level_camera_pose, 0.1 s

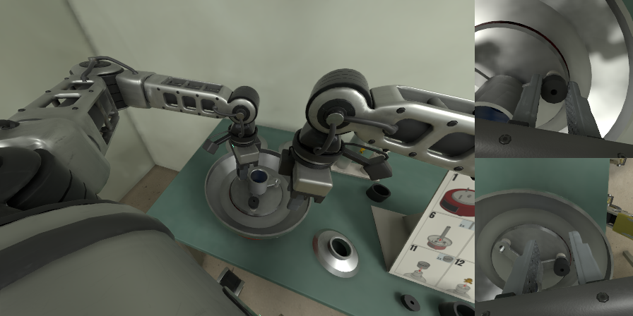R 119 295 181, 0 100 0, -23 0 -97, 34. L 12 361 306, 0 100 0, -28 0 96, 26. Base. Head 35 45. Camera 494, 0 71 71, 100 0 0
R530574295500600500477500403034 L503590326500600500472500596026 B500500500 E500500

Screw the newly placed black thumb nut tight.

L503590327501600500472500596036
